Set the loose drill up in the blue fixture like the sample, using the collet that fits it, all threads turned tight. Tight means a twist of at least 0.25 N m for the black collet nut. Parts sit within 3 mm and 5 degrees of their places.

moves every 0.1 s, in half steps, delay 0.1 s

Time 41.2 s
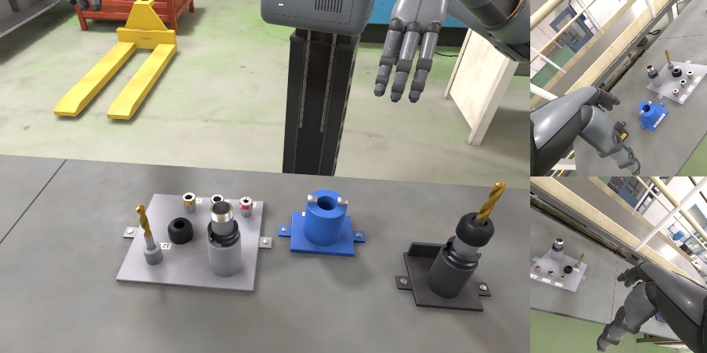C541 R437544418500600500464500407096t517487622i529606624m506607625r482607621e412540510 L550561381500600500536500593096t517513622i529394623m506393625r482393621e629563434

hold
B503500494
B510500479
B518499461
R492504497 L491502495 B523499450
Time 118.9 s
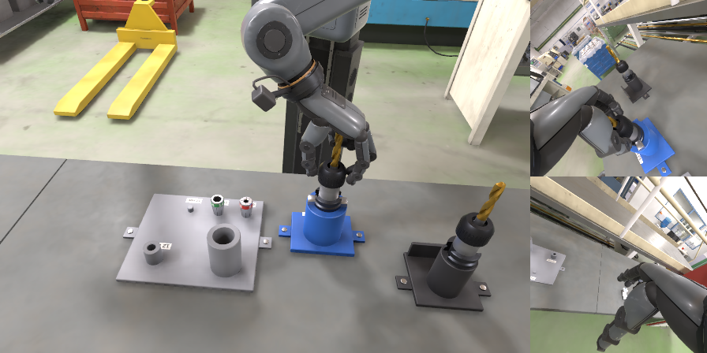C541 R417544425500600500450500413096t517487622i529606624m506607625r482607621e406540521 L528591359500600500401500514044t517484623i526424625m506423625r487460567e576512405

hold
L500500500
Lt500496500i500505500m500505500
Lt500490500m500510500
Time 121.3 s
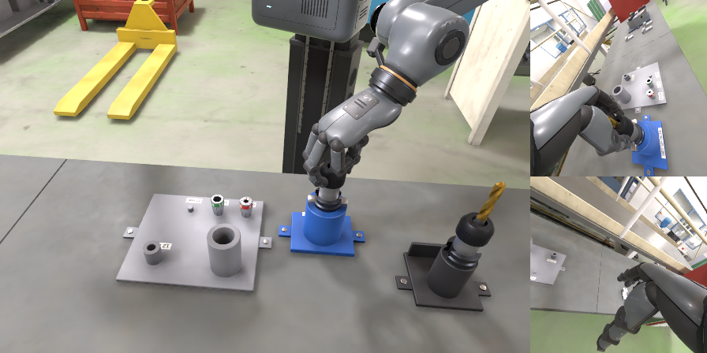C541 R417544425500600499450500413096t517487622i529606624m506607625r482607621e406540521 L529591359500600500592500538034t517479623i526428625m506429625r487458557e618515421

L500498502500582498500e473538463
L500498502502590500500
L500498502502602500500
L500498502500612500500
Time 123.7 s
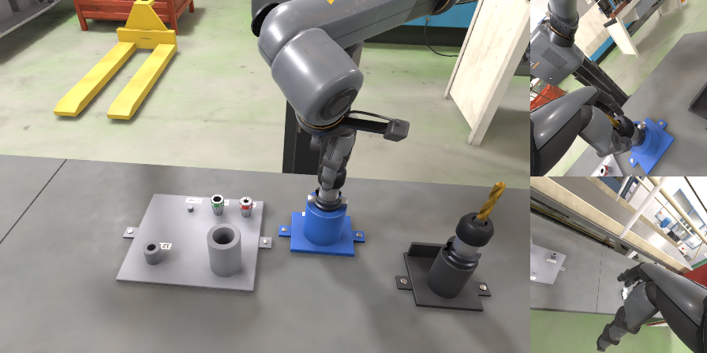C541 R417544425500600500450500413096t517487622i529606624m506607625r482607621e406540521 L528591359500600500485500401041t517483624i526425625m506426625r487458557e576528401

L502498502500380502500t500501500i500497500m500498500r500501502
L502496502500380502500t499499500i500499500r500501505e594472522
L500498502500380502500r500502506
L500498502500380500500r500501506
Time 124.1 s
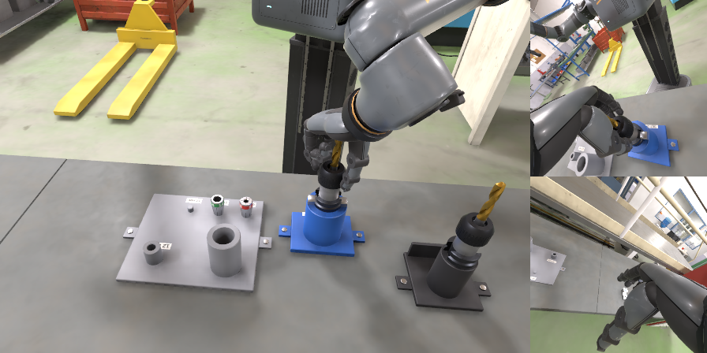C541 R418544425500600500450500413096t517487622i529606624m506607625r482607621e406540521 L529591359501600500558499419044t517484624i526423625m506424625r487459561e589525403

L500500502500380502500t500499500r500500504e600468554
L500500500500384502500i500501500r500500503
L500500502500398502500
L500498502498418502500r500500501e546478540
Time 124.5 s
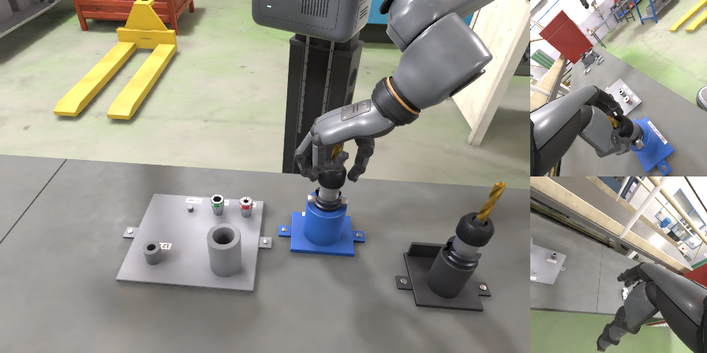C541 R418544425500600500450500413096t517487622i529606624m506607625r482607621e406540521 L529591359501600501600499492043t517483624i526423625m506424625r487460566e609519413

L498500500498426500500
L498500500498430500500
L498500502498432502500
L498500502498434502500e512494515
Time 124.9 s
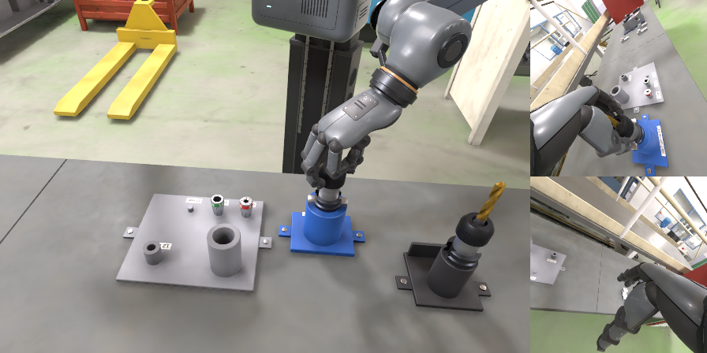C541 R417544425500600500450500413096t517487622i529606624m506607625r482607621e406540521 L529591359501600501589499545043t517483624i526424625m506424625r487460567e617515420

L498500502498432502500
L496498501498426502500
L498500498500418500500
L498500498500412500500e467490476
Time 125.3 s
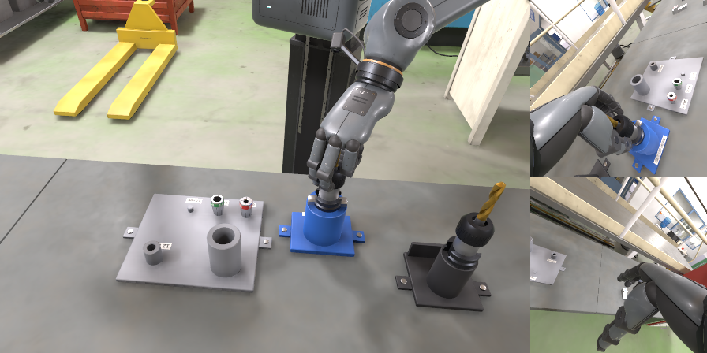C541 R418544425500600500450500413096t517487622i529606624m506607625r482607621e406540521 L529591360500600501554499584043t517483624i526424625m506424625r487460567e618515422

L498498498500398502500
L500500498500386502500e418478456
L500500500500382500500
L498498500500380498500e392480460
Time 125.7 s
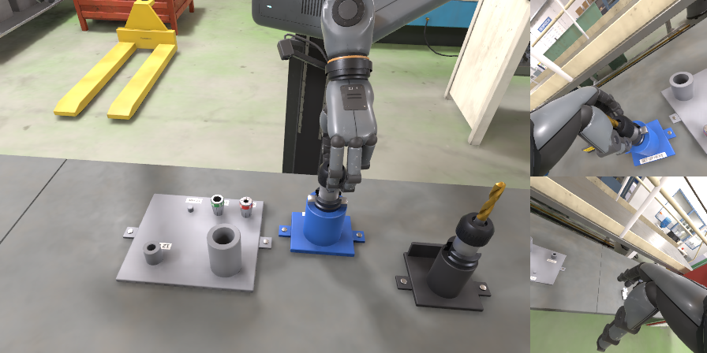C541 R418544425500600500450500413096t517487622i529606624m506607625r482607621e406540521 L529591359499600501479499598043t517483624i526424625m506424625r487460567e607512415

L498500500502380498500
L498500500502380498500e395500471
L500502502502382500500
L501500504502400500500
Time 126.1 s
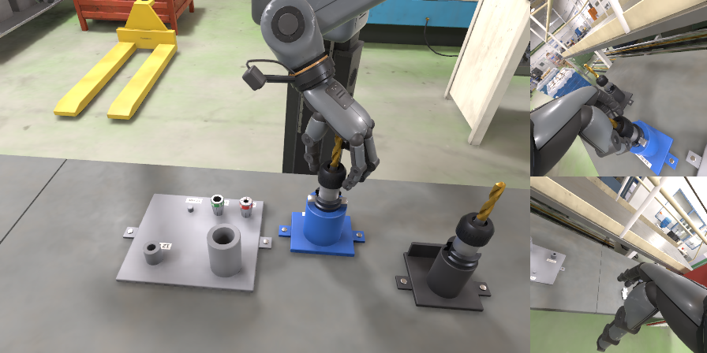C541 R417544425500600500450500413096t517487622i529606624m506607625r482607621e406540521 L528591359499600499411500546043t517483624i526424625m506424625r487460567e585510407

L499500504502444500500
hold
L500500502502498500500
hold
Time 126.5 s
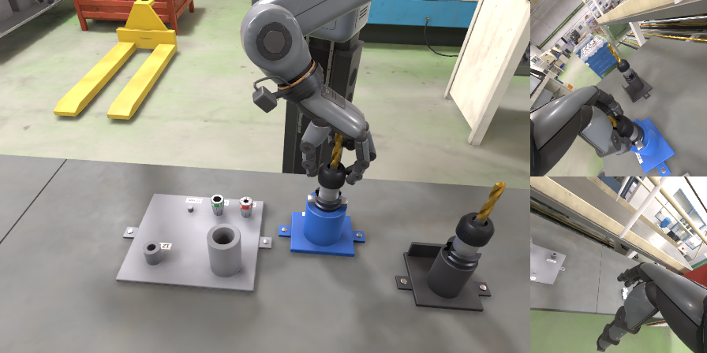C541 R417544425500600500450500413096t517487622i529606624m506607625r482607621e406540521 L528591359500600500401500511043t517483624i526424625m506424625r487460567e576512405

hold
Lt500495500i500505500m500505500
L502500500500502500500t500490500i499506500
Lt500495500i499506500m500505500
L502500500500506500500t500497499i500503499m500502499
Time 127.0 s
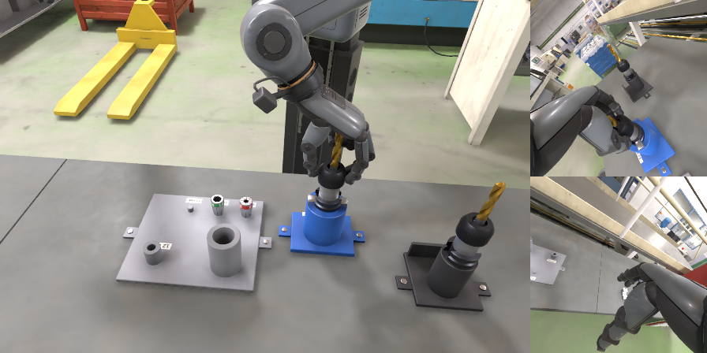C541 R417544425500600500450500413096t517487622i529606624m506607625r482607621e406540521 L528591359500600500401500512037t517480624i526427625m506427625r487460567e576512405

L500500500500526500500t501489497i500506498m500505498r500500498e513488506
L500500500500550500500t502481496i499509498m500508497r500500497
L500498500498578500500t502479495i499510498r500500497
L500498500498602500500i499511498m500509497r500500497
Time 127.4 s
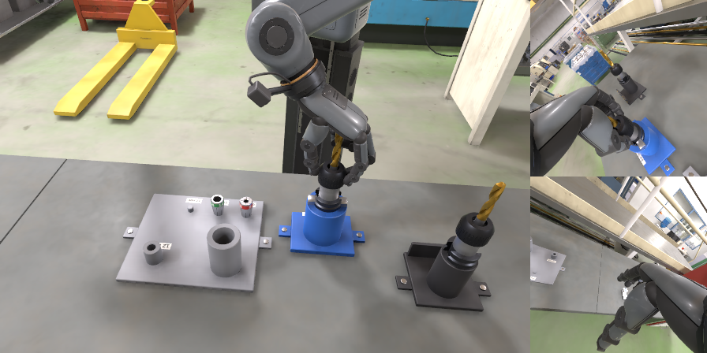C541 R417544425500600500450500413096t517487622i529606624m506607625r482607621e406540521 L529591359500600501405500531035t517480623i526428625m506428624r487460565e579511406

L500498500500612500500r500500497e592492526
L500498500500614500500r500500497
L500498500500616500500r500500497
L500498500500616502500e601516545
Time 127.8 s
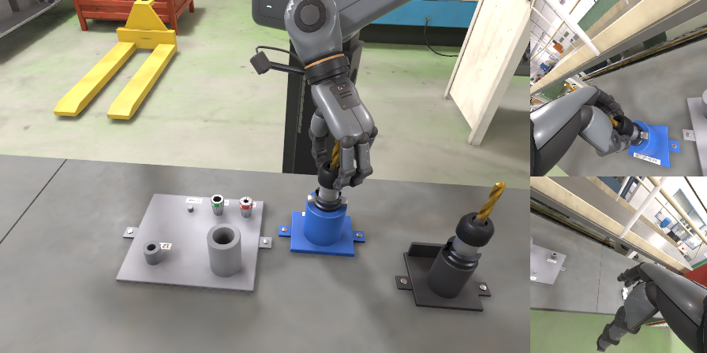C541 R418544425500600500450500413096t517487622i529606624m506607625r482607621e406540521 L528592359501600501456500590035t517479623i526428625m506428624r487460561e598510411

L500498500500614502500r500499497
L500498500500612502500
L500498500498594502500
L500498500498576502500t501481496r500499499
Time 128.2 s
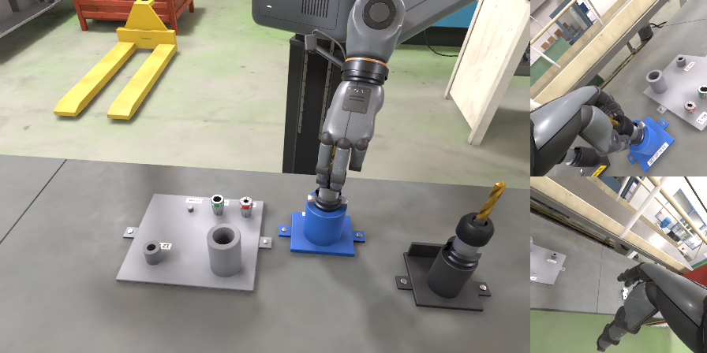C541 R418544425500600500450500413096t517487622i529606624m506607625r482607621e406540521 L529592359501600501540499592035t517479623i526428625m506428624r487459558e616514420

L500498500500570500500
L500498500502568498500
L502498500500566498500
L502498502500566500500e490512485
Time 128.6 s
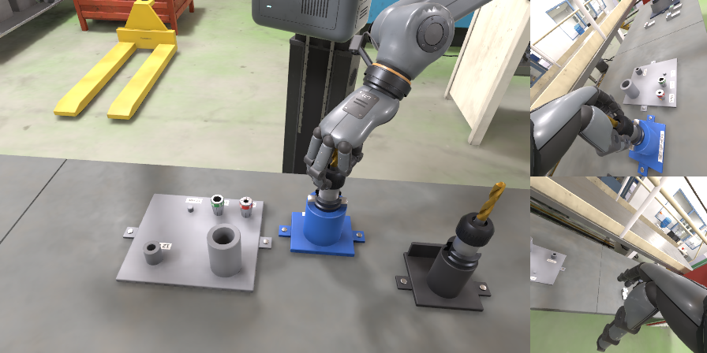C541 R417544425500600500450500413096t517487622i529606624m506607625r482607621e406540521 L529592359500600500585499553035t517479623i526428625m506428624r487458557e617514421

L502500502500568500500e489528477
L500498502500580500500e480538468
L500498502500590500500
L500498502502600500500
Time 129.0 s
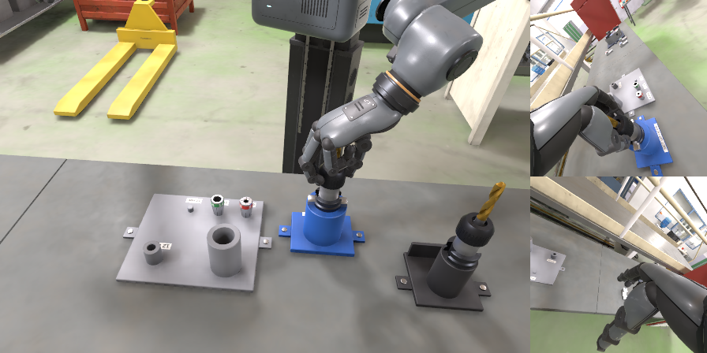C541 R417544425500600499450500413096t517487622i529606624m506607625r482607621e406540521 L529592359500600500600500510035t517479623i526428625m506428624r487458557e615519417

L500498502500608500500
L500498502500614500500
L502498502500614500500
L502498502500614498500e401524465
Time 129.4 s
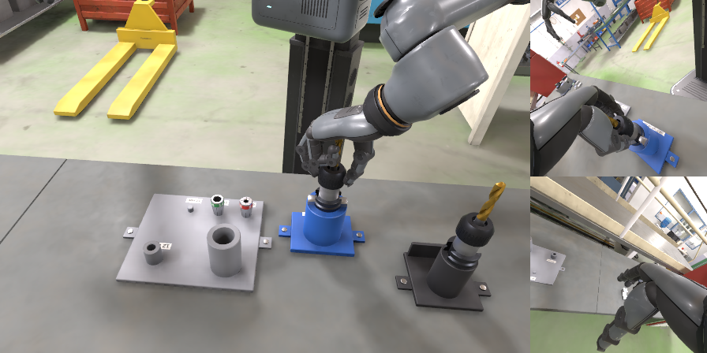C541 R417544425500600500450500413096t517487622i529606624m506607625r482607621e406540521 L529592359500600500577500436035t517479623i526428625m506428624r487458557e600527407

L502500502500616498500e398512475
L502500502498616498500
L502498502498616498500e428504491
L502498500498616498500e445492497
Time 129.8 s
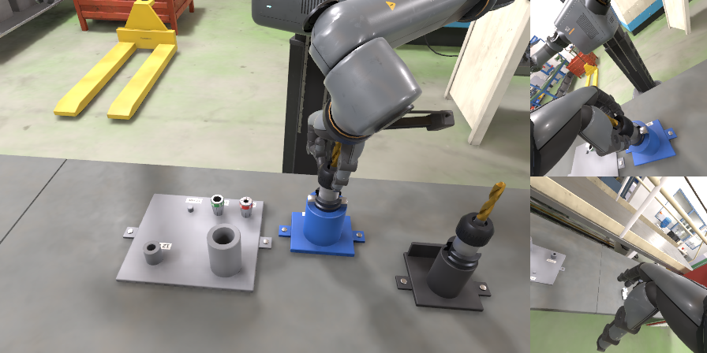C541 R417544425500600500450500413096t517487622i529606624m506607625r482607621e406540521 L529592359499600500502500400035t516479624i526428625m506429624r487458557e580531401

L500498500498616496500e462476503
L500498502498586496500
L502498502498540498500
hold
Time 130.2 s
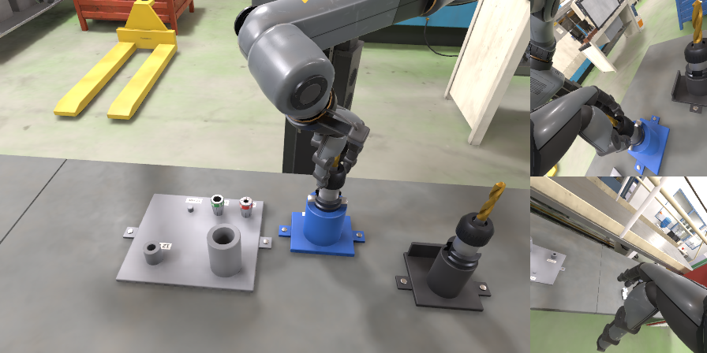C541 R417544425500600500450500413096t517487622i529606624m506607625r482607621e406540521 L528592359500600501432500427035t517480624i526428625m506429624r487458557e572528401

L502498500498502498500
hold
hold
hold
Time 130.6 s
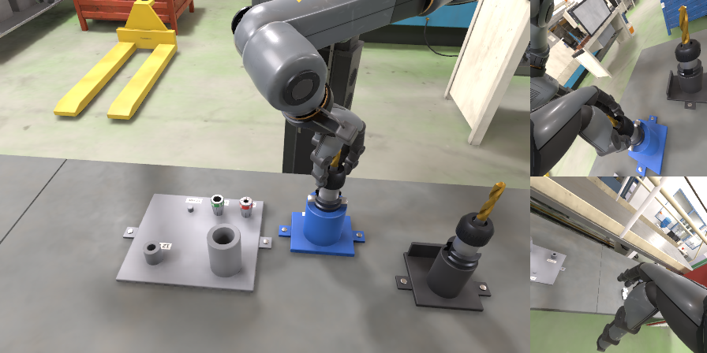C541 R417544425500600500450500413096t517487622i529606624m506607625r482607621e406540521 L529592359500600500428500430035t517480624i526428625m506429624r487458557e572528401

hold
L504496499
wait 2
Li499510498m500507498r500499499
Lt501491498i500505499m500504499
L502496502500498500500t500501500i500499500m500501500r500501500
L502498502500490500500m500499500r500501501
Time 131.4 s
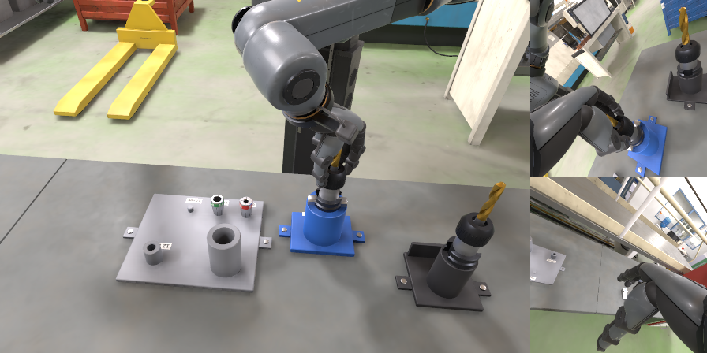C541 R417544425500600500450500413096t517487622i529606624m506607625r482607621e406540521 L529592359500600500428500430035t517480624i526428625m506428624r486457556e573528401

L502498502500478500500t500501500i500498500m500498500e498496500
L502500500500442500500t500501500i500497500m500497500
L502500500500404500500t501502500i500496500m500497500e514504500
L502500502500386502500
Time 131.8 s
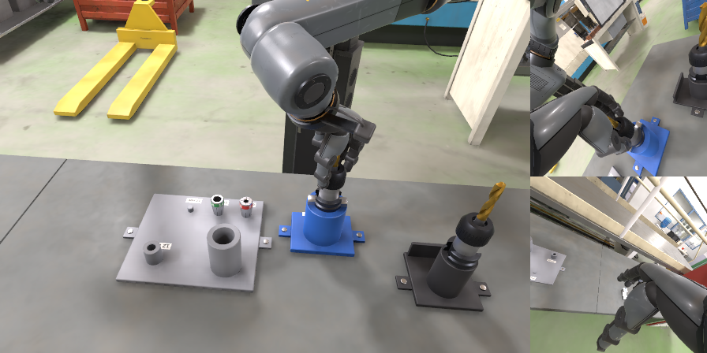C541 R417544425500600499450500413096t517487622i529606624m506607625r482607621e406540521 L529591359500600500445500416040t516483624i526426625m506426625r487458557e573528401

L502500502500382502500i500499500e561490506
L502500502500382502500t500499500m500499500r500501504
L500498502500382502500r500502506
L500498502502382502500r500502506e599474532
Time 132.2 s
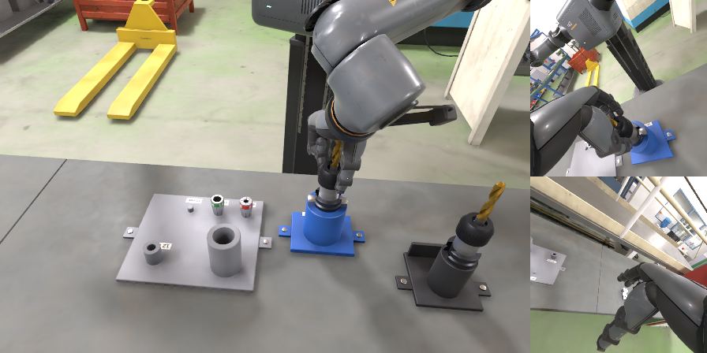C541 R417544425500600500450500413096t517487622i529606624m506607625r482607621e406540521 L529591359500600499528499404044t517484624i526423625m506424625r487459558e585526402

L500498502500382502500r500500505
L498498502500382502500r500500504
L498500502500386502500e584470556
L500500502500400502500
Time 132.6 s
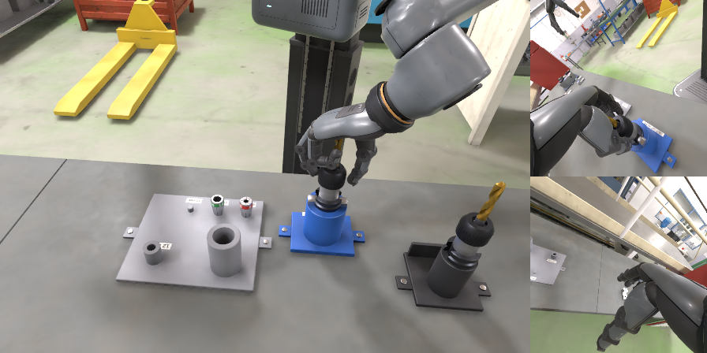C541 R417544425500600500450500413096t517487622i529606624m506607625r482607621e406540521 L529591359501600500592499460043t517483624i526423625m506424625r487460565e605521410

L498500502498416502500e546476542
L498500500498426500500
L498500500498430500500
L498500502498432500500
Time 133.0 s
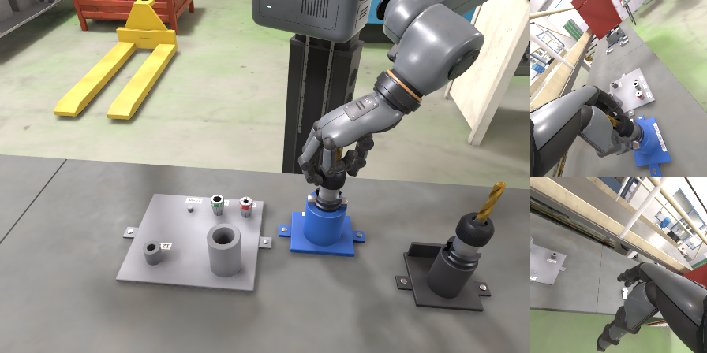C541 R417544425500600500450500413096t517487622i529606624m506607625r482607621e406540521 L529591359501600500597499526043t517483624i526423625m506423625r487460566e616515419

L498500502498434502500
L498498500498434502500
L498500500500428502500
L498500500500422502500
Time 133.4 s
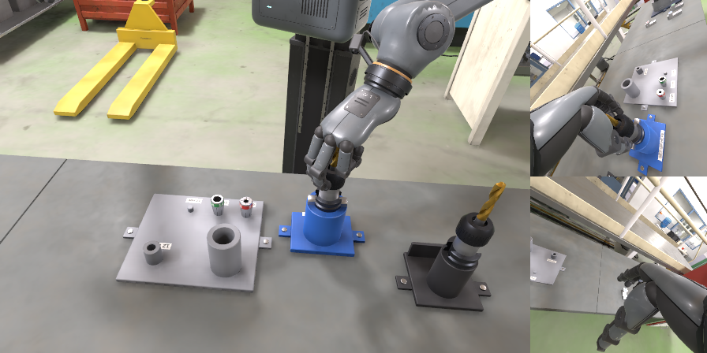C541 R418544425500600500450500413096t517487622i529606624m506607625r482607621e406540521 L529591359501600500573499569043t517483624i526423625m506423625r487460566e619516422

L498500500498414500500
L498498498498400500500
L498500498500388502500
L498500498500382500500e409482451
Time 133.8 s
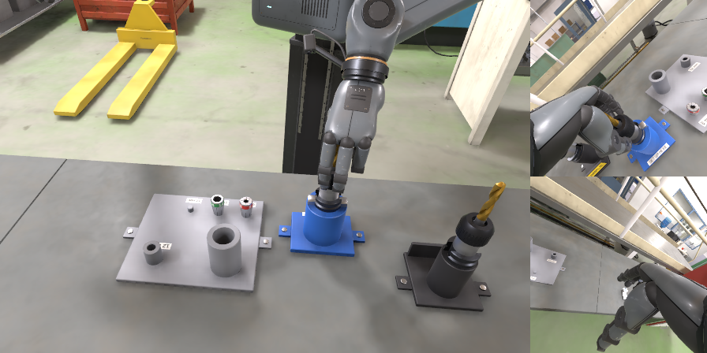C541 R418544425500600500450500413096t517487622i529606624m506607625r482607621e406540521 L529591359500600500516500599043t517483624i526423625m506423625r487460566e614516418

L500500498500382498500
L500498498500382498500e394488461
L500500502502382500500
L500500502502382500500
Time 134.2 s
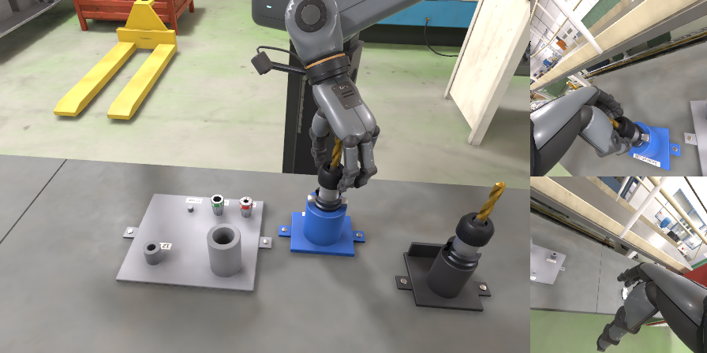C541 R417544425500600500450500413096t517487622i529606624m506607625r482607621e406540521 L529591359500600500434500575044t517484624i526423625m506423625r487460566e594513408

L500502502502400500500e425512482
L498502502502444500500
hold
hold
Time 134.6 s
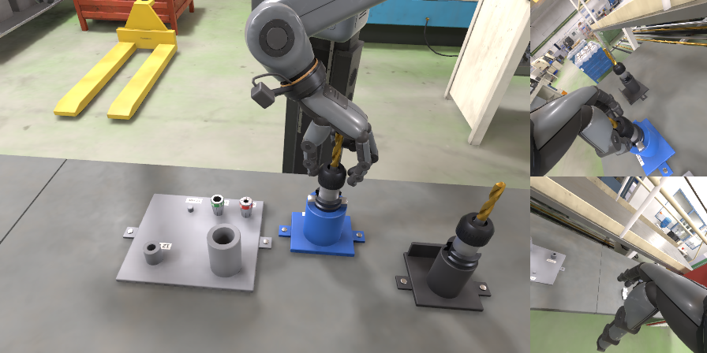C541 R417544425500600500450500413096t517487622i529606624m506607625r482607621e406540521 L529591359500600499401500517044t517483624i526423625m506423625r487460566e579515404

hold
hold
hold
L498500498
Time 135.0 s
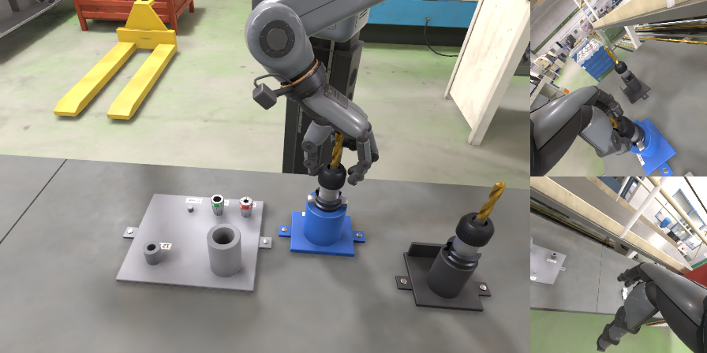C541 R418544425500600499450500413096t517487622i529606624m506607625r482607621e406540521 L529591359500600500401500517044t517483624i526423625m506423625r487460567e579515404

L498500500
hold
hold
hold
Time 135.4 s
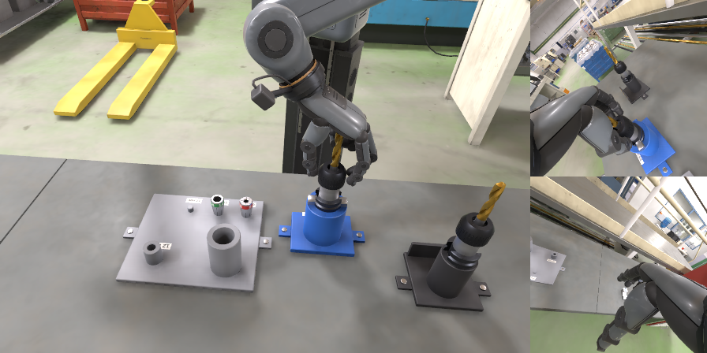C541 R417544425500600500450500413096t517487622i529606624m506607625r482607621e406540521 L529591359500600500401500517043t517483624i526423625m506423625r487460567e579515404

Lt500495500i500505500m500505500
Lt500489500m500510500
L500500500500502500500t500495500i499506500m500505500
L500500500500508500500t500499500i500502500m500501500
L500502500500526500500t501492498i500505499m500504498r500500499
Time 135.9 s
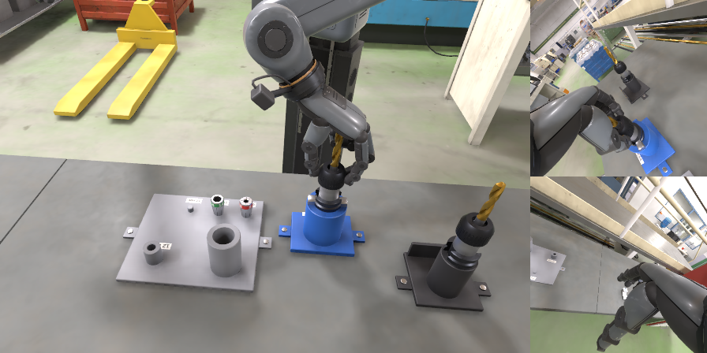C541 R417544425500600500450500413096t517487622i529606624m506607625r482607621e406540521 L529591359500600500402500519036t517480624i526427625m506428625r487460567e579515404

L500502500500548500500t501484496i499508498m500507497r500500497
L500500500500578500500t501479495i499510498m500510497
L500500500500602500500m500509497r500500497e576488522
L500498500500610500500i499510498m500510497r500500497
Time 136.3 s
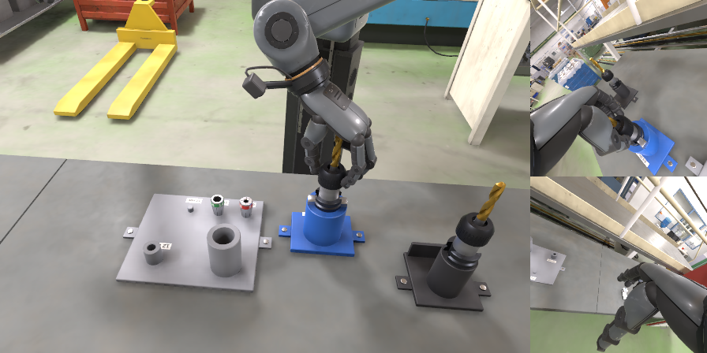C541 R417544425500600500450500413096t517487622i529606624m506607625r482607621e406540521 L528592359500600500414500551034t517479624i526428625m506428624r487460564e586514406

L500498500500612500500r500500497
L500500500500614500500t502480495r500500497e600510541
L502500500500612502500
L502500500500610502500r500499497
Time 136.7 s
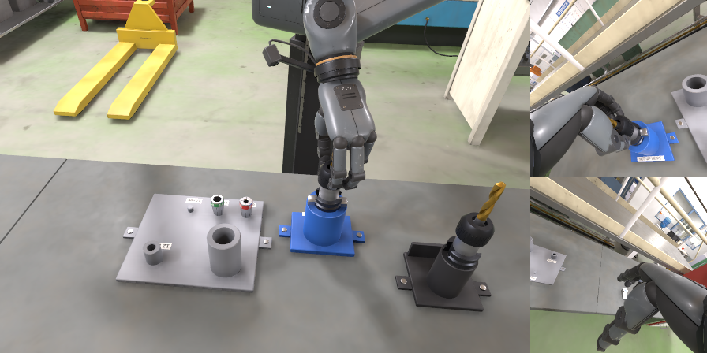C541 R418544425500600500450500413096t517487622i529606624m506607625r482607621e406540521 L528592359501600501481499598034t517479624i526429625m506429624r487460561e606514413

L502500500500608502500
L502500500500594502500
L502500500500578502500r500499499e516496516
L502500500500570500500
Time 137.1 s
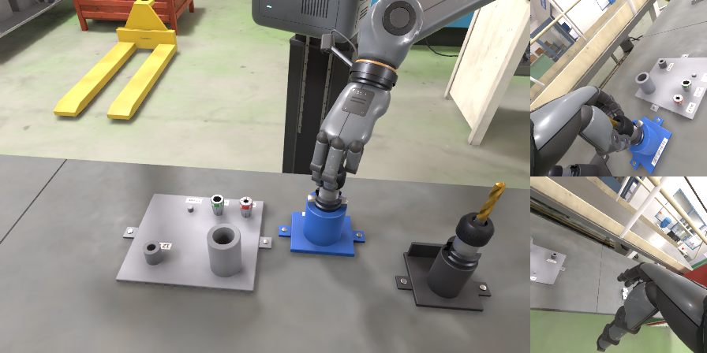C541 R418544425500600500450500413096t517487622i529606624m506607625r482607621e406540521 L528592359500600500556500583034t517479623i526428625m506429624r487459558e619517421

L502500500500568500500
L502500500502568500500r500499499
L502500500500566500500e484508482
L500500500500570498500e483526474
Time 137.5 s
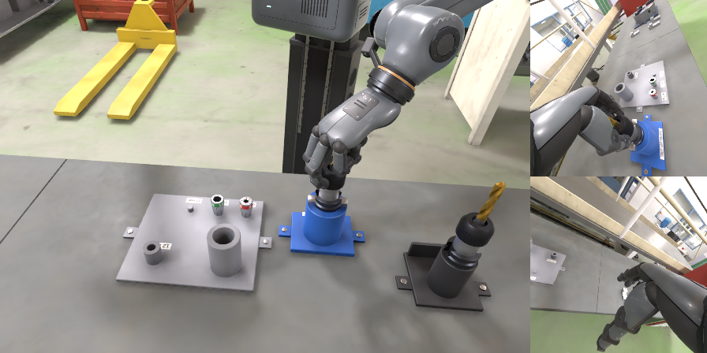C541 R417544425500600499450500413096t517487622i529606624m506607625r482607621e406540521 L529592359500600500589500545034t517479623i526428625m506429624r487458557e618516421

L500500500500582498500e475542465
L502500502502594500500
L502500500502602500500
L500500500502610500500
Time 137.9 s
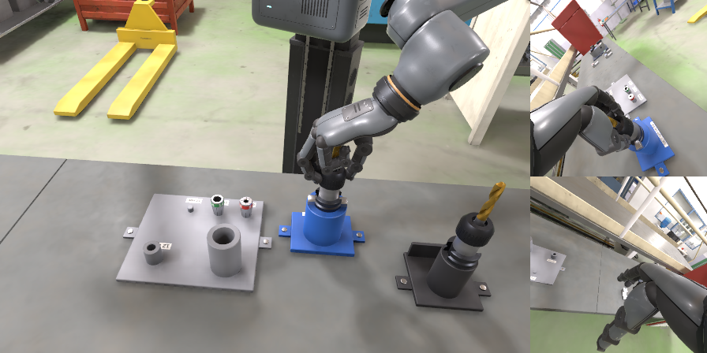C541 R417544425500600499450500413096t517487622i529606624m506607625r482607621e406540521 L529592359500600500599500487034t517478623i526428625m506428624r486457556e612523414

L500500502500614500500
L502500502500614500500e399526455
L502500500500614498500
L500500500500614498500e398510477
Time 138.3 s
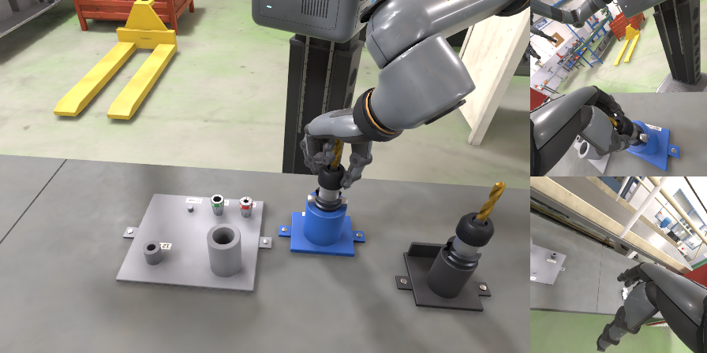C541 R418544425500600500450500413096t517487622i529606624m506607625r482607621e406540521 L529592359499600500557501418034t517479623i526428625m506428625r486457556e594530404

L500500502500616498500
L502500500498614498500e435502494
L500500500498614498500e450484501
L500500500498612496500e466472504
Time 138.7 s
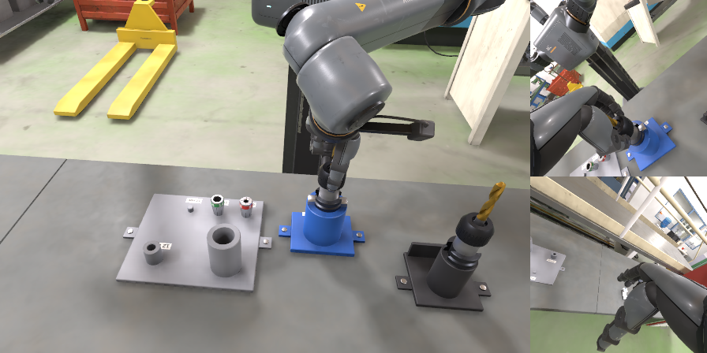C541 R417544425500600500450500413096t517487622i529606624m506607625r482607621e406540521 L529592359499600501476500403034t517479623i526429625m506429624r486457556e576532400

L500500500498576496500
L502500500498532498500
Lt500480495
hold
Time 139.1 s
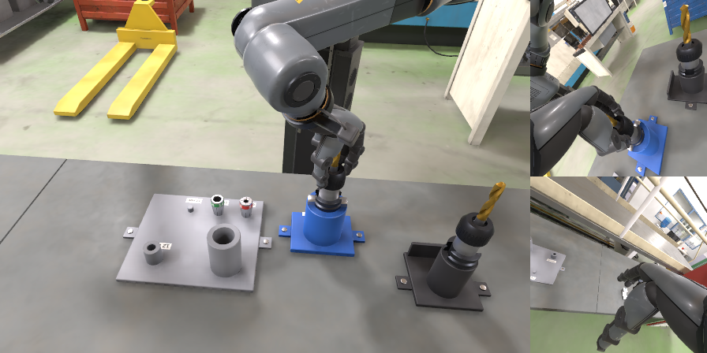C541 R417544425500600500450500413096t517487622i529606624m506607625r482607621e406540521 L529592359500600501428500430034t518479623i526429625m506429624r486457556e572528401

Lt500483496i499509498m500508498
Lt500493499i500504499m500503499
L500500502500498500500t501500500i500499500m500499500
L500500502500492500500t501501500
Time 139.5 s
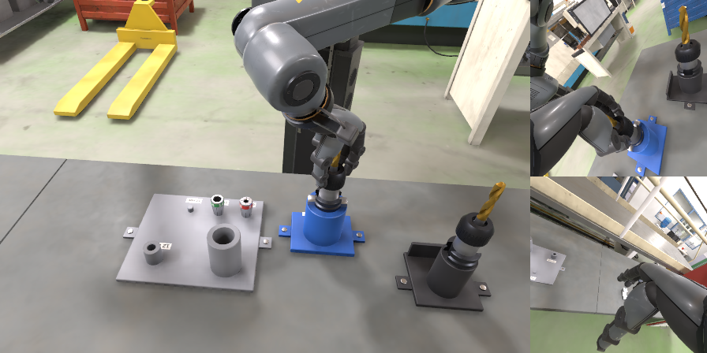C541 R417544425500600500450500413096t517487622i529606624m506607625r482607621e406540521 L529592359500600500428500430035t516480624i526429625m506429625r486457556e572528401

L500500500500484500500t501501500i500498500m500498500
L502500500500450500500t500501500i500497500m500498500e500500500
L502500502500408500500t500503500i500496500m500497500
L502498500500386500500e533498502
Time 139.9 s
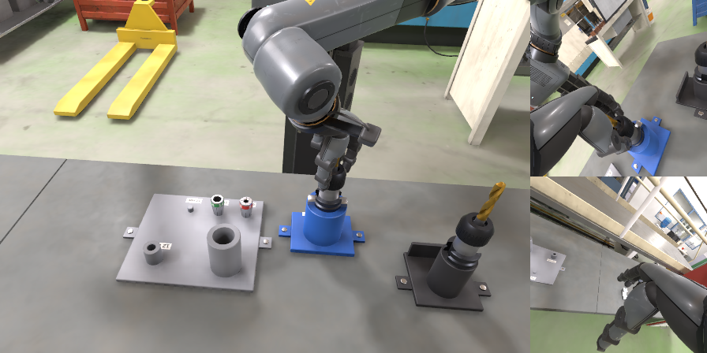C541 R417544425500600500450500413096t517487622i529606624m506607625r482607621e406540521 L529592359500600500450500413040t517483624i526425625m506426625r486457556e572528401

L502500500500382500500m500498500r500500501
L502498500500380500500t500499500r500501505e576486510
L502498502500380502500t500499500
L500496502500382502500r500501505e603474531
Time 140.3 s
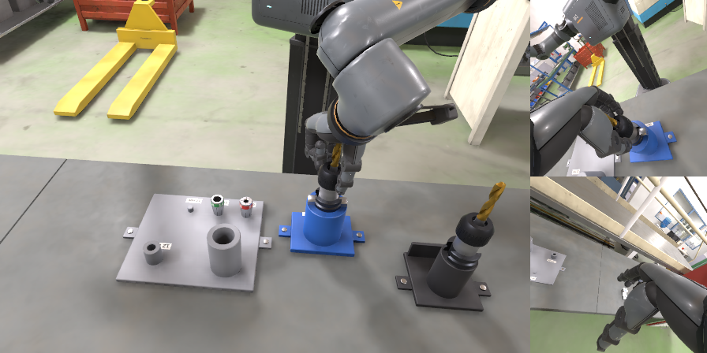C541 R417544425500600500450500413096t517487622i529606624m506607625r482607621e406540521 L529592359501600500536499407044t517484624i526423625m506424625r487458559e583527402

L500498502500380502500r500501505
L500498502500380502500r500501505e599466552
L500500502500382502500
L500500502498396502500
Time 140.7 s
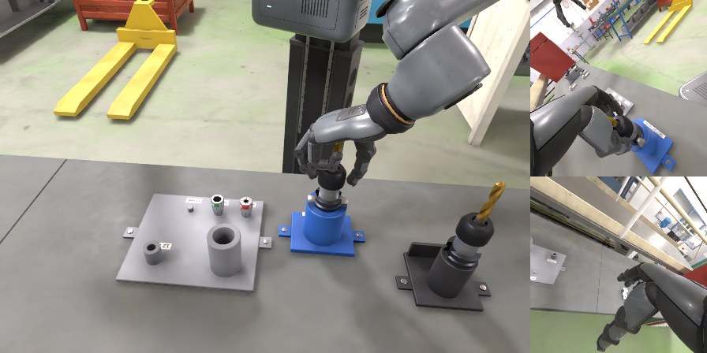C541 R418544425500600500450500413096t517487622i529606624m506607625r482607621e406540521 L529592359501600501595499469043t517483624i526423625m506424625r487460565e604521410

L498498502498418500500e546476540
L498498500498426500500
L498500500498430500500
L498500500498434502500e519490522
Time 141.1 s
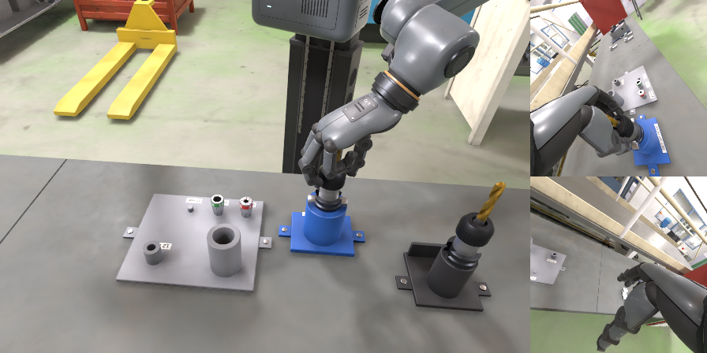C541 R417544425500600500450500413096t517487622i529606624m506607625r482607621e406540521 L529592359501600501595499531043t517483624i526423625m506424625r487460566e615516419

L498500500498436502500
L498498502498436502500
L500500502500428500500
L500500498500420500500e487496490
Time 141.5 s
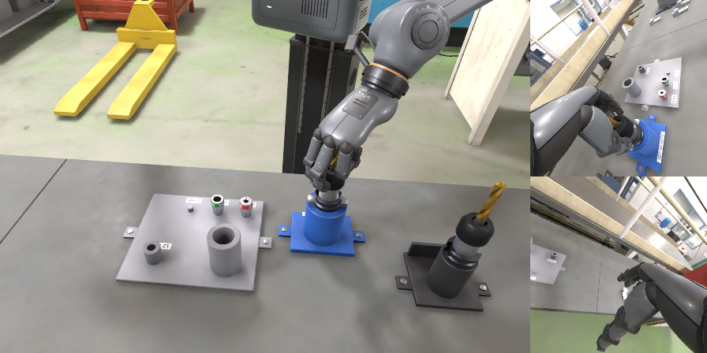C541 R417544425500600500450500413096t517487622i529606624m506607625r482607621e406540521 L529592359500600501570499572043t517483624i526423625m506424625r487460566e618515422

L498500498498414500500
L498498498498402502500
L498500498500390502500e426480459
L498500498500382500500
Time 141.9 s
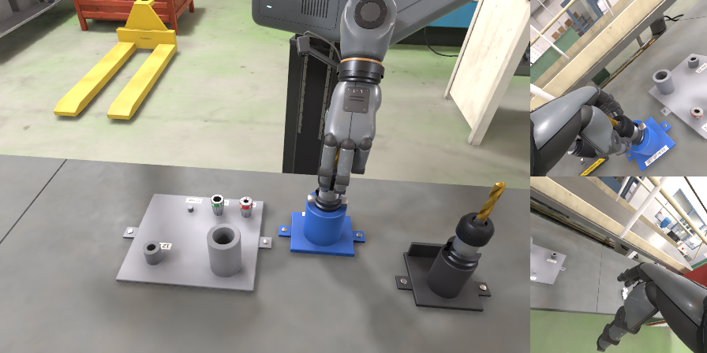C541 R418544425500600500450500413096t517487622i529606624m506607625r482607621e406540521 L529592359500600501508499600043t517483624i526423625m506424625r487460566e613514418

L498498498500380498500
L498500500500380498500e390488462
L500500502502380498500
L500500502502380500500e402506476
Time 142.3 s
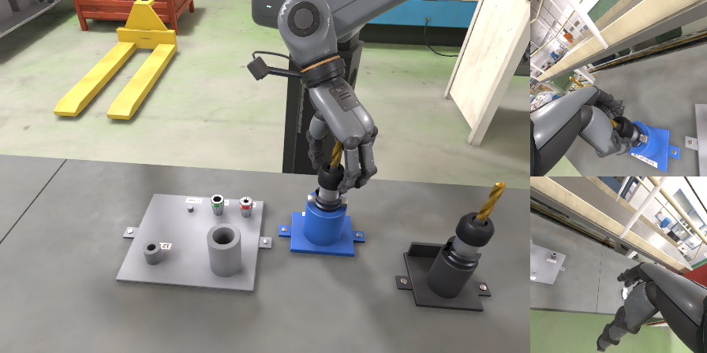C541 R417544425500600500450500413096t517487622i529606624m506607625r482607621e406540521 L529592359500600499428500569044t517483624i526423625m506424625r487460566e592510409

L500502502502386500500
L498500502502426500500
L499502504502470500500
hold
